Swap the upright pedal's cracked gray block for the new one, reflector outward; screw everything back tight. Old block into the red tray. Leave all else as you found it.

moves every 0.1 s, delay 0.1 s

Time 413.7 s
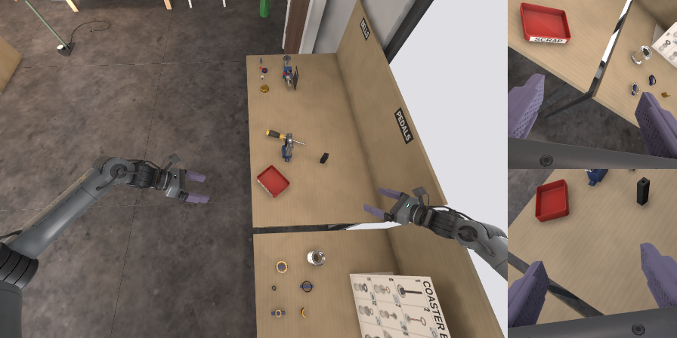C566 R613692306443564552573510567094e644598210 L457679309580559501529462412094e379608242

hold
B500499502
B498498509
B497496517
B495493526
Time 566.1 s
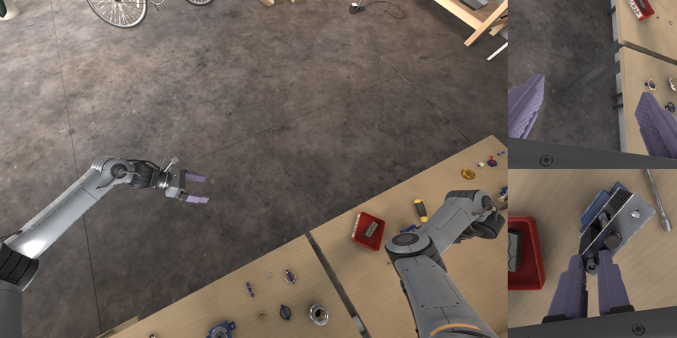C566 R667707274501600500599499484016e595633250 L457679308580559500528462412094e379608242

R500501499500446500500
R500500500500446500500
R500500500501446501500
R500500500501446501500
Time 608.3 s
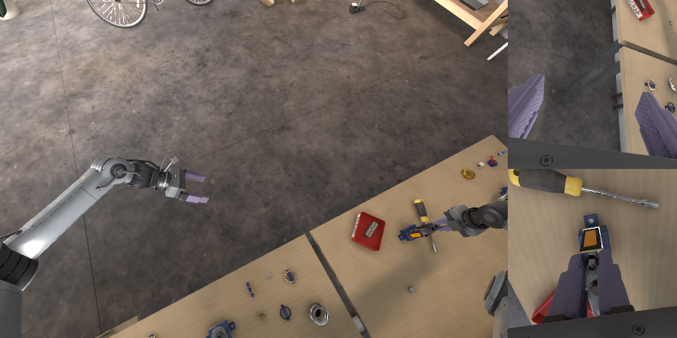C566 R681707281500600500553500415016e630614230 L457678308580559500528462412094e379608242

R500500500500446500500e502494504
R500499500500446500500
R499501500500446500500
R501500500500450500500
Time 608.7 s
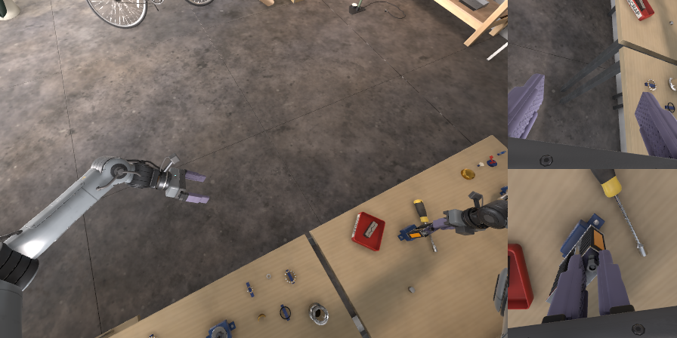C566 R681707281500600500598500483016e631611232 L457679308580559500528462412094e379608242

R501499500500469500500
R500500500500489500500
hold
R500500500500501500484
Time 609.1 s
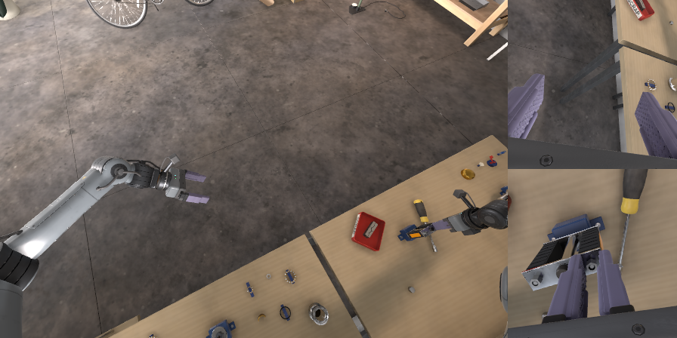C566 R681707281500600500595500531016e632609233 L457679308580559500528462412094e379608242

hold
hold
hold
hold
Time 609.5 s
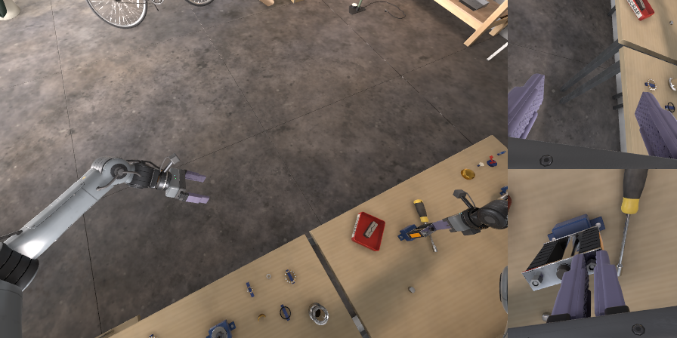C566 R681707281500600500595500531010e632609233 L457679308580559500528462412094e379608242

hold
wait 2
R500500500500523500500
R500500500500546500500
R500500500500553500500e497508495
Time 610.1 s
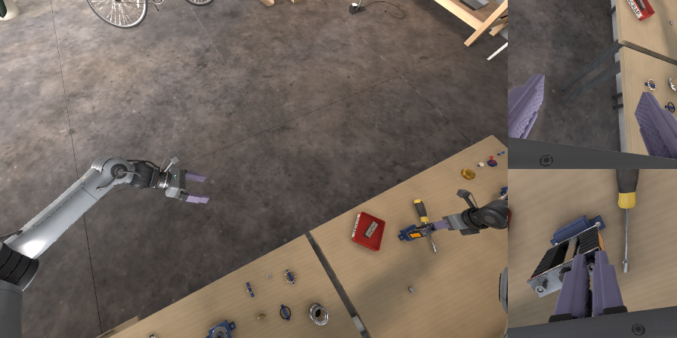C566 R681707281500600500600500506009e632610233 L457679308580559500528462412094e379608242

R500500500500554500500
R500500500500555500500
R500500500500555500500
R500500500500554500500e494511495
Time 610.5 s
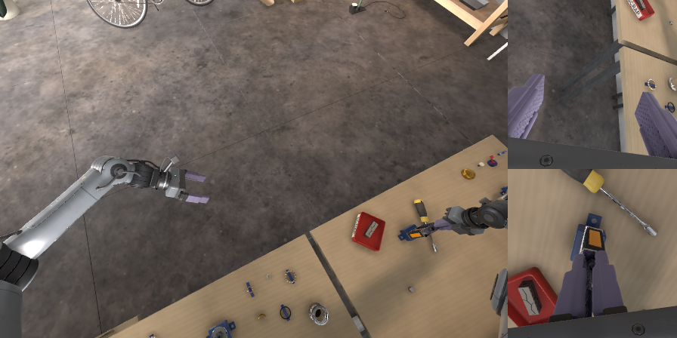C566 R681707281500600500571500430009e631612231 L457679308580559500528462412094e379608242

R500500500500554500500
R500500500501554500500
R500500501501554500500
R500500501500554500500e490512498
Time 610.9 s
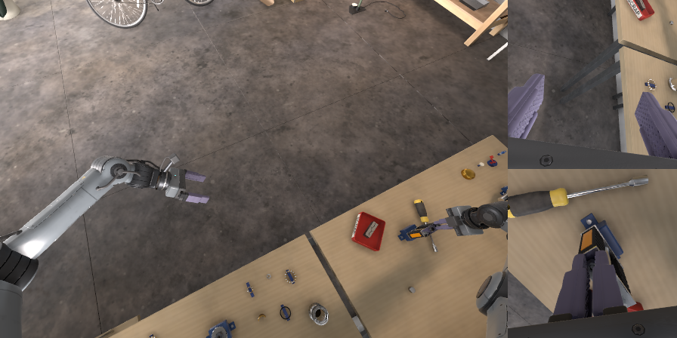C566 R681707281500600500496500400009e628617229 L457678308580559500528462412094e379608242

R500500501500554500500
R500500501500554500500
R500500501500554500500
R500500501501554500500e483517500
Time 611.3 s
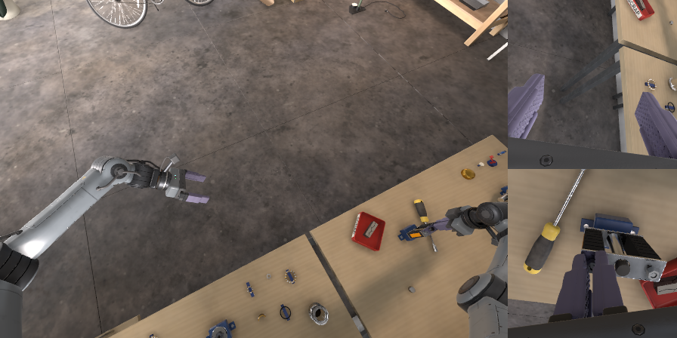C566 R681708281500600499423500436009e623623228 L457679308580559500528462412094e379608242

R500500501501555500500
R500500501500554500500
R500500501500554500500
R500500501501554500500
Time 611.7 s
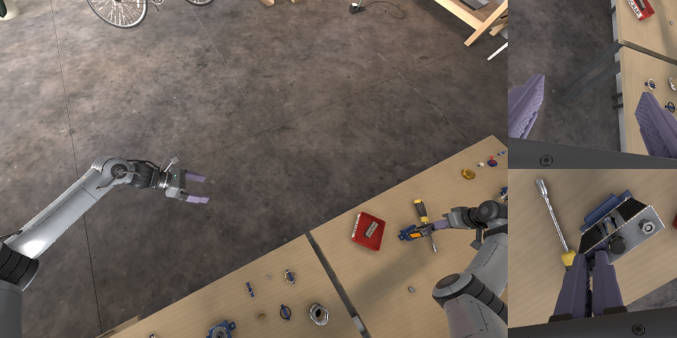C566 R681708281500600499401500514009e616629229 L457679308580559500528462412094e379608242

R501500501501554500500
R501500501500554500500
R501500501500554500500
R501500500500554500500
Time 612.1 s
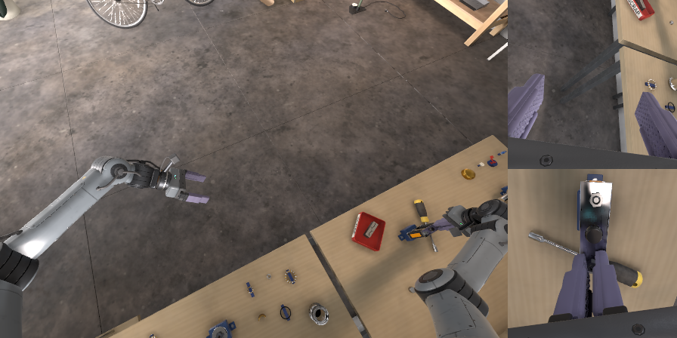C566 R681708281500600500445500583009e609634231 L457679308580559500528462412094e379608242

R501500500500554500500
R501500500500554500500
R501500500500554499500
R501500500500554499500
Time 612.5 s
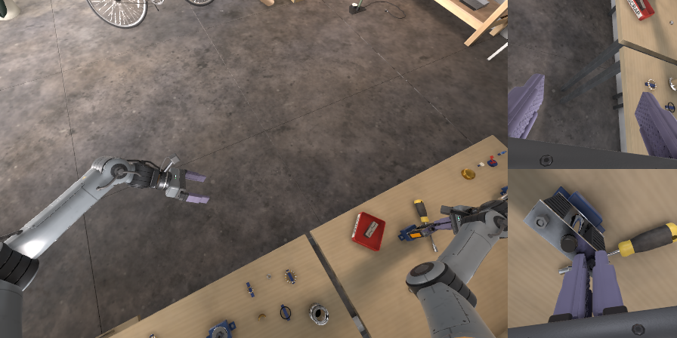C566 R681708281500600500525500597009e606635234 L457679308580559500528462412094e379608242

R501500500500554500500
R501500500500554500500
R501500500500554500500
R501500500500554499500
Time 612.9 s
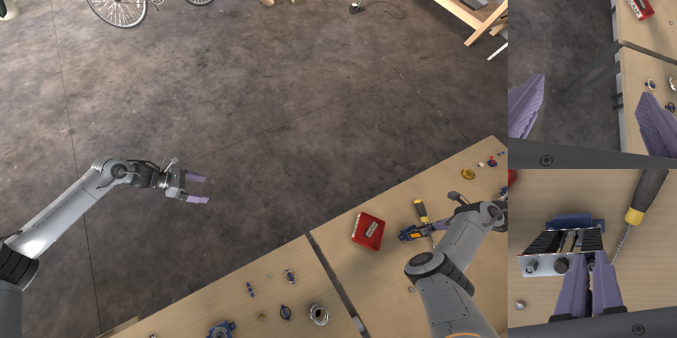C566 R681708281500600500589500546009e605633240 L457679308580559500528462412094e379608242

R501500500500553499500e503490515
R501500500500553500500
R501500499500554500500
R500500500500554500500
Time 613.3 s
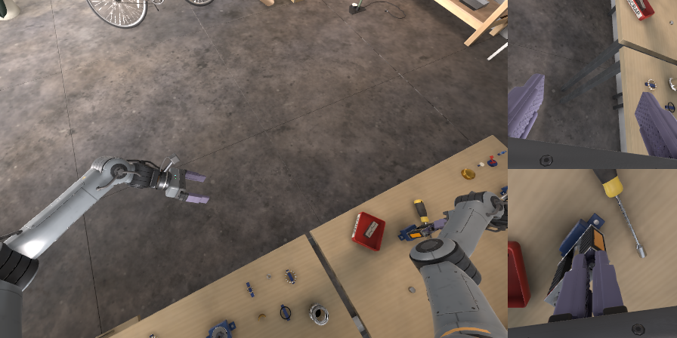C566 R681708281500600500594500465009e607627247 L457679308580559500528462412094e379608242

R500500500500554500500
R500500500500554500500e507486511
R500500500500554500500
R500500499500554500500
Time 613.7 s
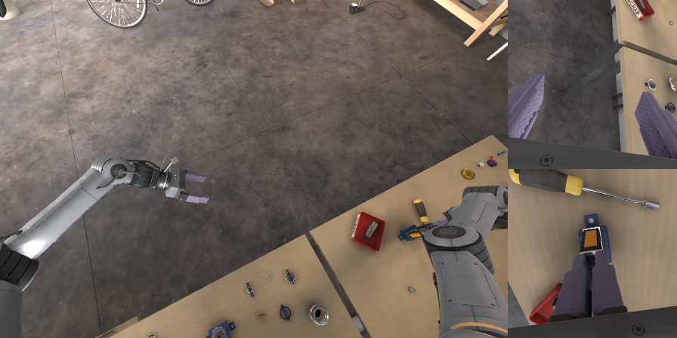C566 R681708281500600500537500407009e610620253 L457679308580559500528462412094e379608242

R500500500500550500510
R500500500500530500507
R500500500500510500500
hold
